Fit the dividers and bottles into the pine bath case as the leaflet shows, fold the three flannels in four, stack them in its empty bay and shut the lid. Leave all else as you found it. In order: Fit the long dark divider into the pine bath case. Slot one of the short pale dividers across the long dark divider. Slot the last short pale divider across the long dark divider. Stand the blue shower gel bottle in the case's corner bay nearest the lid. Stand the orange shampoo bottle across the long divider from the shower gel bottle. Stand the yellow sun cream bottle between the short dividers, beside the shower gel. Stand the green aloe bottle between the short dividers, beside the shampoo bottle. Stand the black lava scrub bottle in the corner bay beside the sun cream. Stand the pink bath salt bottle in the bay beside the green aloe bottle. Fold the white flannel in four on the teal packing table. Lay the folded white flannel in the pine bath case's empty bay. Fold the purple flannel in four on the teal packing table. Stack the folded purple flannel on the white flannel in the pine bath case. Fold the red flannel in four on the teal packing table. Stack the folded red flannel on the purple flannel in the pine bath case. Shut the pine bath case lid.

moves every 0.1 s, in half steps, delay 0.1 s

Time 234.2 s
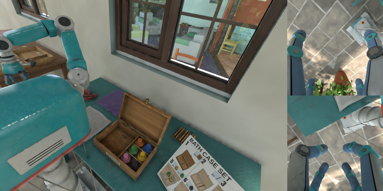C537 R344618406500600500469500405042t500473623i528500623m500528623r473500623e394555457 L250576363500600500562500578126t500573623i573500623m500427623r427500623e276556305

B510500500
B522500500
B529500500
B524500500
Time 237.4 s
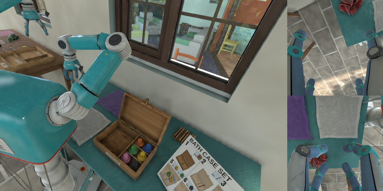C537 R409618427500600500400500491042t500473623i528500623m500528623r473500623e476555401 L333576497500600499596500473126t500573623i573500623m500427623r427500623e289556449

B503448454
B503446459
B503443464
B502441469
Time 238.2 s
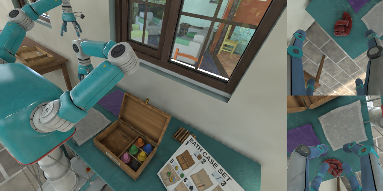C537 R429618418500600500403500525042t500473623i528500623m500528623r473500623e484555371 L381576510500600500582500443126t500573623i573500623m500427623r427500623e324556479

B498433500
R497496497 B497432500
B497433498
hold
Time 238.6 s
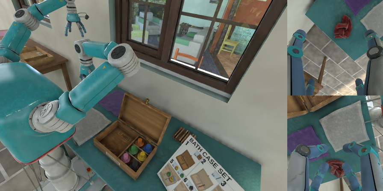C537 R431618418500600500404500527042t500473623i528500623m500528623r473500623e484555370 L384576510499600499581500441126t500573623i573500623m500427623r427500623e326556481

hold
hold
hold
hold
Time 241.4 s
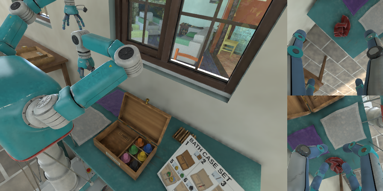C537 R431606416500600500404500528042t500473623i528500623m500528623r473500623e489556372 L385564509500600500580500440126t500573623i573500623m500427623r427500623e329544479

R497456500e504480512 L499454498e497458500
R499454498e504480512 L499452498e500456500
R499452498e504482512 L499452498e500456500
R499460498e503486515 L499460498e496458501
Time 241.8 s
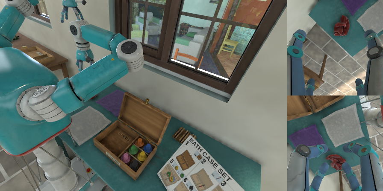C537 R431596416500600500404500527042t500473623i528500623m500528623r473500623e490552375 L385554509500600500580500440126t500573623i573500623m500427623r427500623e329535479

R499474498e503494515 L499474498e491468504
R499488498e503508510
hold
L499496498
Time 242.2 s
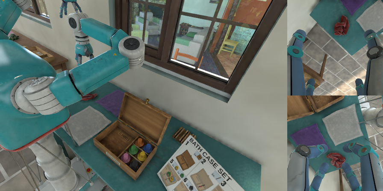C537 R431590416500600500404500528042t500473623i528500623m500528623r473500623e491550377 L385548509500600500580500440126t500573623i573500623m500427623r427500623e328528480

hold
hold
L496496498 E500503
E496518
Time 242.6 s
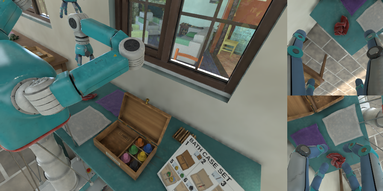C537 R431590416500600500404500528042t500473623i528500623m500528623r473500623e491551377 L385548509500600500580500440126t500573623i573500623m500427623r427500623e328528479

E491537
E488548
E490540
hold
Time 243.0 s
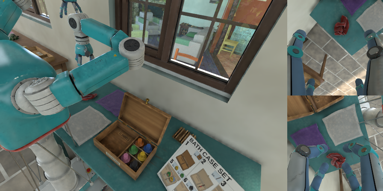C537 R431590416500600500404500528042t500473623i528500623m500528623r473500623e491551377 L385548509500600500580500440126t500573623i573500623m500427623r427500623e328528479

hold
hold
hold
hold
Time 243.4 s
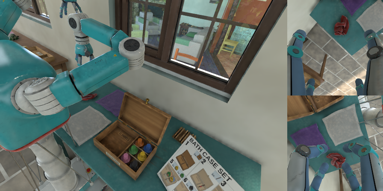C537 R431590416500600500404500528042t500473623i528500623m500528623r473500623e491551377 L385548509500600500580500440126t500573623i573500623m500427623r427500623e328528479

hold
R499500498t500497501i503500500m500502500r497500501 L499500496500496500500t500497500i497500500m500503500r503500500
R500504497t500492501i507500500m500507500r492500501 L499506493500494500500t500489500i489500500m500511500r511500500e489496499
R501512494500498500500t500493500 L500516490499490498500t500488500i488500500m500512500r512500500
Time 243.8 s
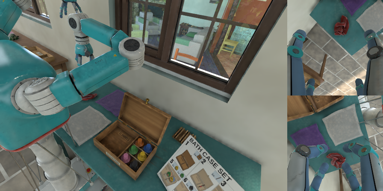C537 R431590416500600500404500528043t500472623i528500623m500528623r472500623e491551377 L385548509500600500581500441126t500572623i572500623m500428623r428500623e328528479

R499518493500496500500 L499522486499484498500t500490500i489500500m500511500r511500500
R500526490500494500500 L500534482500478500500t500493500i489500500m500511500r511500500
R501532489500492500500t500499500 L501542479502474499500t500494500i489500500m500511500r511500500
R503536487500492500500 L501548476500470500500t500495500i489500500m500511500r511500500
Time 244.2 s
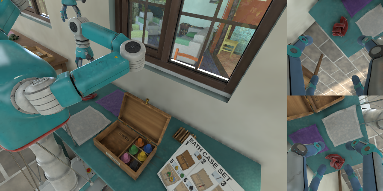C537 R431595415500600500403500525056t500465623i535500623m500535623r465500624e492554377 L385554506500600499587500450104t500559624i558500623m500442623r442500623e324529481

R501538489500492500500 L501550473500468500500t500495500i489500500m500511500r511500500
R501540489500490500500 L501552473500466500500t500493500i489500500m500511500r511500500
R503540487500490500500 L501552473500466500500t500492500i489500500m500511500r511500500
R503540487500492500500 L501552473500468500500t500491500i490500500m500510500r510500500
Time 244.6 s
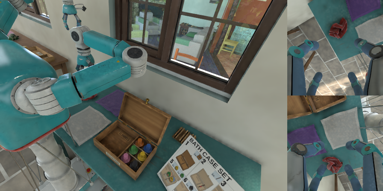C537 R432604413500600500402500519057t500465623i535500623m500535623r465500624e494559376 L386565501500600500596500472084t500552624i545500624m500455624r455500624e318532483

R503540487500492500500 L501552473500468500500t500492500i495500500m500505500r505500500e484506503
R503540487500492500500 L501552473500466500500t500491500i496500500m500504500r504500500e486504501
R503540487500492500500 L501550473500466497500t500498499i495500499m500505499r505500499
R503540487500490500500 L501552473502468499500t500490498i482500496m500518496r518500496
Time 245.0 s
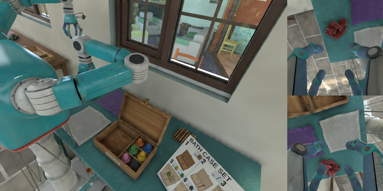C537 R433613410500600500401500512057t500465623i535500623m500535623r465500624e496565375 L386577496500600500600500496066t500542624i537500624m500463624r463500624e315533483

R503540487500490500500 L501552473500468500500t500497500i498500500m500502500r502500500
R503540487500492500500 L501552473500468500500t500489498i488500497m500512497r512500497
R503540487500492500500 L503550472500468500500t500499500i508500501m500492501r492500501
R501540489502492499500 L502552467500466500500t500500501
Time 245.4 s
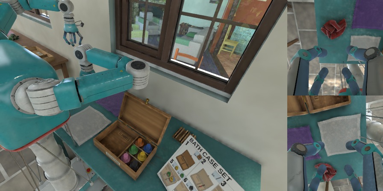C537 R434622408500600500400500506057t500465623i535500623m500535623r465500624e497571373 L387589490500600500598500520050t500535623i528500622m500472622r472500622e314535485

R503540487502492499500 L501552463499466498500
R503540487500490500500 L500550459499468498500e506502501
R503540487500490500500 L500550456500468500500
R503540487500492500500 L500550453500468500500
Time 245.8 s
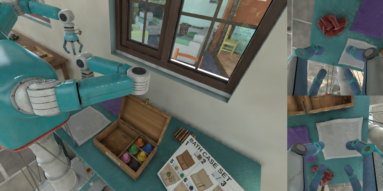C537 R434631406500600500400500499057t500465623i535500623m500535623r465500624e498577371 L387601483500600500590500543056t500535624i534500623m500466623r466500623e315537485

R503540487500492500500 L499550454500466500500
R501540489500492500500 L500550456500466500500
R502540490500492500500 L502550455500468500500
R502540490500492500500 L500552453500468500500
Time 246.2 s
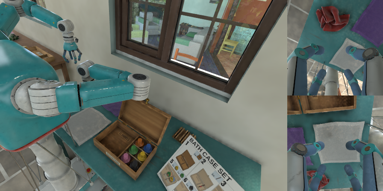C537 R435640403500600500400500493057t500465623i535500623m500535623r465500624e499583369 L387612474500600500577500564056t500535624i535500623m500465623r465500623e319538486

R504542489502492499500 L499552454500466500500
R501540489502494499500 L499550454502466499500
R501540489500494500500 L499550454502466499500e538506500
R501540492 L500550453499468498500e543508499
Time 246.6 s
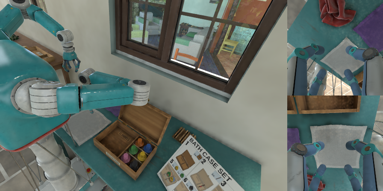C537 R436650401500600500401500487057t500465623i535500623m500535623r465500624e499589367 L388624464500600501559499581056t500535624i535500623m500465623r465500623e325540487

R502542493500496500500 L502550455499468498500
R501542492 L500552456500466500500
R502540493 L499552454500466500500
R501540494 L502550455500466500500
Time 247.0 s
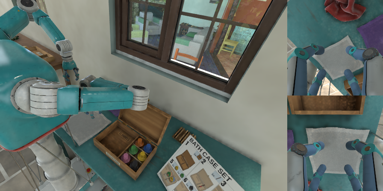C537 R436659400500600500401500484057t500465623i535500623m500535623r465500624e499595365 L388635455500600501538499593056t500535624i535500623m500465623r465500623e335543486

R501542494 L502550455500468500500
R499542493 L500554456500468500500
R499542493 L500556459500470500500e551542492
R499542493 L499562464499474498500e546550493
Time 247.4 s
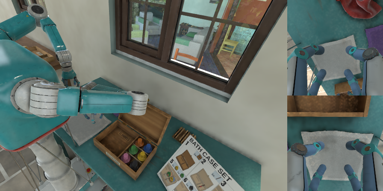C537 R437669399500600500401500484057t500465623i535500623m500535623r465500624e498600363 L388647445499600501515500599056t500535624i535500623m500465623r465500623e346550486

R502540493 L499570470499478498500e542560494
R501540494 L499578477500482500500
R501542494 L499584480500486500500
R501542494 L500584482502488499500
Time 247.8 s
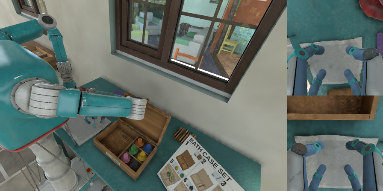C537 R437678397500600500401500484057t500465623i535500623m500535623r465500624e497606361 L388663439499600500498500600056t500535624i535500623m500465623r465500623e356563484

R501540494 L499586483502488499500
R501538494 L499582483500488500500e494602499
R501536494 L497576484500490500500e476610502
R501530494 L497562487500492500500e472598497
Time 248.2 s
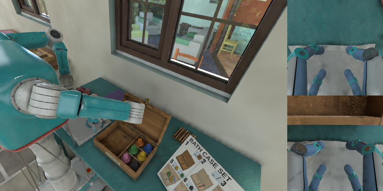C537 R437687396500600500401500484057t500465623i535500623m500535623r465500624e495611359 L388681435500600500489500599056t500535624i535500623m500465623r465500623e358582483

R501522494 L500548490502494499500e484566493
R500514497 L499532493502496499500e491542492
R499508498 L499518496e489528496
Le492516499
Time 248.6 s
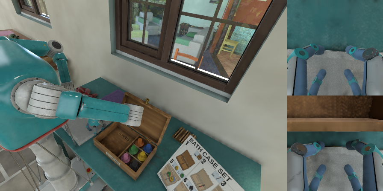C537 R437693396500600500401500484057t500465623i535500623m500535623r465500624e494614358 L388692433500600501484499599056t500535624i535500623m500465623r465500623e354598482

hold
hold
hold
L499498498
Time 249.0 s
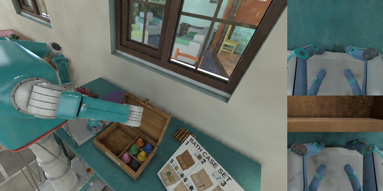C537 R437694395500600500401500484057t500465623i535500623m500535623r465500624e494614358 L388693433500600500484500599056t500535624i535500623m500465623r465500623e353600482

hold
hold
L497496497
hold
hold
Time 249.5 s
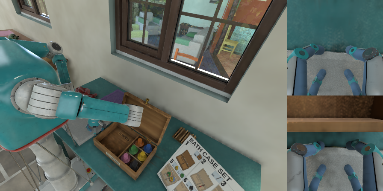C537 R437694396500600500401500484057t500465623i535500623m500535623r465500624e494614358 L388693432500600500484500599056t500535624i535500623m500465623r465500623e353600482

hold
L500498500
R499500498 L500500500
R500504500 L500504500
R500506500 L500508500
R499508498 L500510500
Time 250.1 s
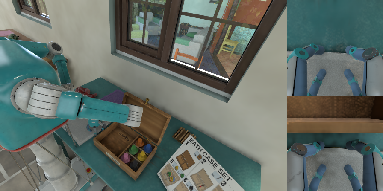C537 R437695396500600500401500484057t500465623i535500623m500535623r465500624e494614358 L388694433500600500484500599056t500535624i535500623m500465623r465500623e353600482

R499510498 L500512500500498500500
R500510500 L498510501
R502508499 L498506501
R500504497 L500504500
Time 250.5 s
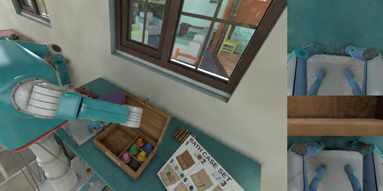C537 R437697396500600500401500484057t500465623i535500623m500535623r465500624e493616358 L388697433500600500483500599056t500535624i535500623m500465623r465500623e353602482

R499502498
L499500498
hold
hold
hold
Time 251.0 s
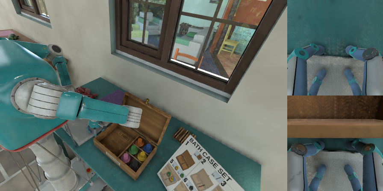C537 R437698396500600500401500484057t500465623i535500623m500535623r465500624e493616358 L388698433500600500483500599056t500535624i535500623m500465623r465500623e353603481

hold
R500500500 L500500500
R500502500 L500502500
R499504498 L499504498
R499504498 L499504498
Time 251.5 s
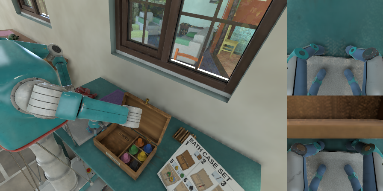C537 R438698396500600500401500484057t500465623i535500623m500535623r465500624e493616358 L388698433500600500483500599056t500535624i535500623m500465623r465500623e353603481

R499504498 Lm500500501
R499504498 L499502498r499500501
Lm500499501
Rr499500500
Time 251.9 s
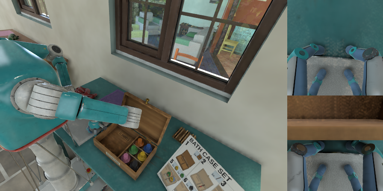C537 R437699396500600500401500484057t500465623i535500623m500535623r465500623e493617358 L388698433500600500483500599056t500535624i535500623m500466623r465500623e352604481

hold
Lr499500501
Rr499500500 Lm500498501
hold
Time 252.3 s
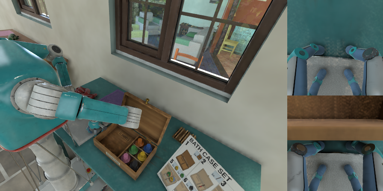C537 R437699396500600500401500484057t500465623i535500623m500535623r465500623e493617358 L388698433500600500483500599056t500535624i535500623m500466623r465500623e352604481

hold
Rt500505500i494500500m500495500r504500500 Lt500494499i496500500m500504500r505500500
R499502498 L500502497m500505500
R497502500t500505500r504500500
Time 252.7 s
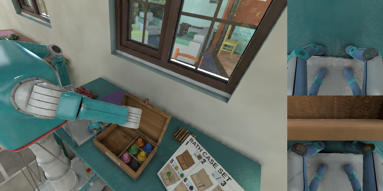C537 R437699396500600500401500484056t500466623i534500623m500535623r465500623e493617358 L388698433500600500483500599055t500534624i534500623m500466623r466500623e352604481

R498502501t500505500i494500500m500495500r504500500 L502502499t500495500i496500500m500505500r505500500
R498502501t500505500i494500500m500495500r504500500 L502502499i496500500m500505500r505500500
R497502500t500505500i494500500r504500500 L502502499t500496500r505500500
R497502500t500505500i494500499m500495500r504500500 L502502499t500496500i496500500m500504500r505500500
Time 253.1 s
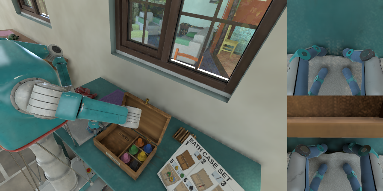C537 R437699396499600500401499484044t500472623i527500623m500530623r469500623e492617358 L389698432500600500483500599043t500527623i530500623m500471623r471500623e353604481

R497502500t500505500i494500499r504500500 L502502499t500496500i496500500m500504500r504500500
R498502501t500505500i495500500m500496500 Lt500496500m500504500r504500500
R498502501t500505500i496500500m500496500r504500500 L500502497t500496500i496500500m500504500r504500500
R498502501t500505500i496500500m500496500r503500501 Lt500496500i496500500m500504500r504500500
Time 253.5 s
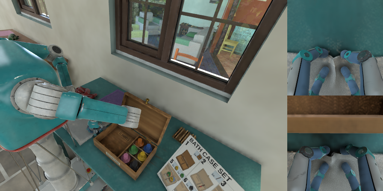C537 R436699397499600500401499484035t500478623i521500623m500526623r473500622e492617359 L390698432500600500483500599035t500523623i526500623m500474623r475500623e353604481

R497502500t500505500i495500500r503500501 L502502499t500496500m500504500r504500500
R497502500t500505500i495500500m500496501r503500501 Lt500496500i496500500m500504500
R497504500t500505500i495500500r504500501 L502502499t500496500i496500500r504500500
R497504500t500505500i495500500m500496500r504500500 Lt500496501m500504501r503500501
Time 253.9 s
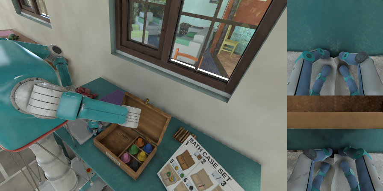C537 R436699397499600500401500484026t500484623i517500623m500523623r477500623e492618359 L390698432500600500483500599026t500518623i522500623m500478623r479500622e354604480

Rt500505500i495500500m500495500r504500500 L500502497t500496500i496500500r503500501
R498502501t500505500i495500500r505500500 L500504497t500495500i496500501m500504501r504500501
Rt500505500i494500500m500496501 L502504499t500494499i496500500m500505500r504500500
R500504500t500505499i494500499m500496500r504500500 Lt500495500i495500500m500505500r504500500
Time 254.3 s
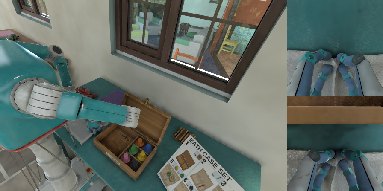C537 R435699397499600500401499484016t500490623i512500624m500519623r481500623e491618360 L391698431500600500483500599018t500513623i518500623m500482623r483500623e354605480

R499504498t500506499i493500499m500495500r505500500 Lt500495500i494500500m500505500r504500500
Rt500506499i492500499m500494500 L497502500t500495500m500505500r504500500
Rt500506500i492500501m500499500r505500500 Lt500494499i494500499m500503500r504500500
R502504499t500506499i491500500r500500499 Lt500493499i493500499m500500499r505500500
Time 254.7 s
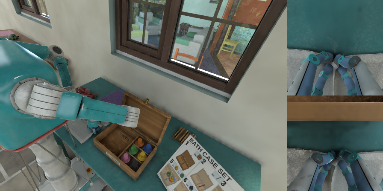C537 R435699398499600500401499484010t500494624i508500625m500516624r483500623e491618360 L391698431500600500483500599011t500509624i514500624m500485624r485500623e355605480

R502504499t500506499i491500499m500497499r502500499 Lt500497499i493500499m500500499r506500500
R502504499t500511493i480500491m500484493r515500493 Li493500499r501500499
Rt500519486i468500479m500473484r527500485 Li491500499
R502504499t500526480i459500468m500467476r533500477 Lt500498498i490500499
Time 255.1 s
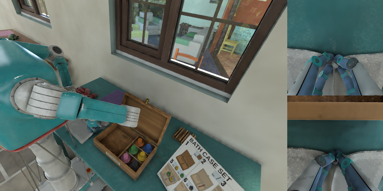C537 R434699398500600500401500484007t500495625i506500628m500515623r484500623e491618360 L391698431501600500483500599010t500508625i511500625m500484623r486500624e355605480

Rt500525481m500469478 Li489500500
Rm500470478r531500478 L498504501498500501500t500489494i484500490m500512494r513500494
Lt500482489i475500479m500523486r524500486
Lt500476483i468500468m500531478r532500477
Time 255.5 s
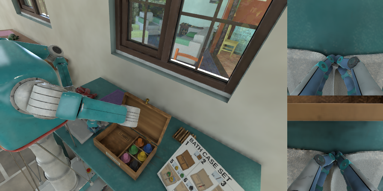C537 R435699397500600500401500484003t500496624i505500627m500512623r486500623e491618360 L391698431500600500483500599009t500507624i506500627m500484623r486500623e355604480

Li469500471
L497502500m500528480r530500478
hold
hold
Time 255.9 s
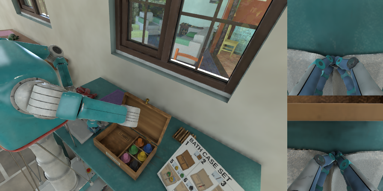C537 R435699397500600500401500484003t500496624i505500627m500512623r486500623e491618360 L391698431500600500483500599005t500505623i505500624m500487622r487500622e354605480

R503500500 L497498500
R503496500 L497494500
R500490500 L498490501
R500484500 L498482501
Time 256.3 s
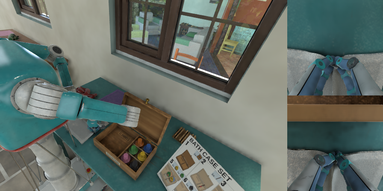C537 R435698397500600500401500484003t500496624i505500627m500512622r486500623e491618360 L391698431500600499483500599005t500505623i505500624m500487622r487500622e354604480

R502476499 L500476500
R502470499 L499472498
R500466497 L499468498
R500466497 L498468501
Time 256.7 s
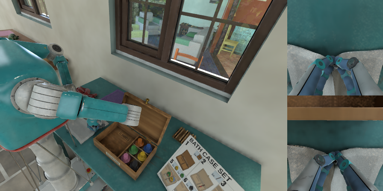C537 R435694397500600500401500484003t500496624i505500627m500512622r486500623e492615361 L391694431500600500483500599005t500505623i505500624m500487622r488500622e354602481

R499468498 L497468500
R500472500 L499472498e504478505
R500476497 L500476500
R500482497 L500482500
